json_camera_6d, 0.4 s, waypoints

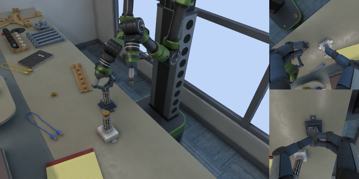R -163 -5 1164, -1 77 63, 79 -38 48, 12, tips 0 -16 129, 12 13 131, -12 13 131. L -12 -46 988, -1 77 63, -6 63 -77, 55, tips 0 37 134, 12 -35 135, -12 -36 135. Base. Camera 848, 1 -78 -63
{"right": {"position": [-0.163, -0.005, 1.164], "rotation": [-0.610, -0.508, 0.608, 0.792, -0.379, 0.478], "gripper": 0.012, "thumb": [0.000, -0.016, 0.129], "index": [0.012, 0.013, 0.131], "middle": [-0.012, 0.013, 0.131]}, "left": {"position": [-0.012, -0.046, 0.988], "rotation": [0.998, 0.048, -0.037, -0.060, 0.630, -0.774], "gripper": 0.055, "thumb": [0.000, 0.037, 0.134], "index": [0.012, -0.035, 0.135], "middle": [-0.012, -0.036, 0.135]}, "base": [0.000, 0.000, 0.000]}

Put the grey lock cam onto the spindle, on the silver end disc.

{"right": {"position": [-0.163, -0.005, 1.164], "rotation": [-0.610, -0.508, 0.608, 0.792, -0.380, 0.478], "gripper": 0.013, "thumb": [0.000, -0.017, 0.129], "index": [0.012, 0.014, 0.131], "middle": [-0.012, 0.014, 0.131]}, "left": {"position": [-0.012, -0.046, 0.987], "rotation": [0.998, 0.048, -0.038, -0.060, 0.630, -0.775], "gripper": 0.055, "thumb": [0.000, 0.037, 0.134], "index": [0.012, -0.035, 0.135], "middle": [-0.012, -0.036, 0.135]}, "base": [0.000, 0.000, 0.000]}
